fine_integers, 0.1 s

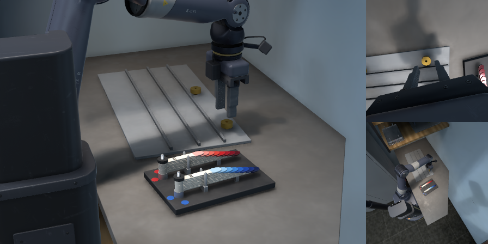R 200 -442 839, 0 0 -100, -99 -14 0, 41. Base. Camera -954 25 1402, 86 -27 -43, -31 -95 -1
20047,-44238,83946,-23661,20641,87,4144,0,0,0

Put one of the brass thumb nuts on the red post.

20353,-44586,83742,-23654,20638,15,4144,6,-1,3
